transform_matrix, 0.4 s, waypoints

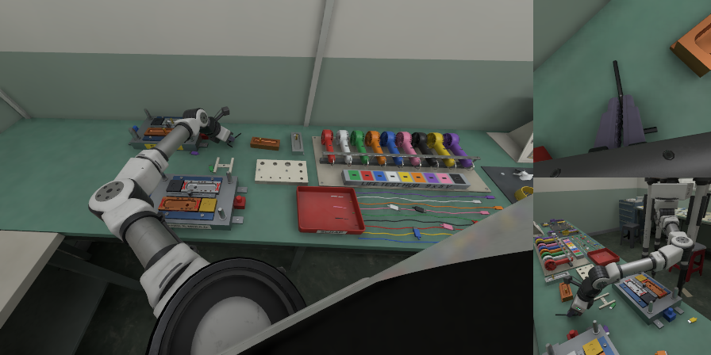R 922 -133 16, 31 -52 -80, -86 -51 1, 5. Base. Head -22 52. Camera 239 -28 592, 57 -23 -79, -38 -93 0
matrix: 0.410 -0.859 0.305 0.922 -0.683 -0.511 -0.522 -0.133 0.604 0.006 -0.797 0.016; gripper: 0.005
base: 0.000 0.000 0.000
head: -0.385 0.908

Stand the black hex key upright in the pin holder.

matrix: 0.354 -0.918 0.176 0.911 -0.820 -0.396 -0.414 -0.134 0.450 0.003 -0.893 0.079; gripper: 0.000
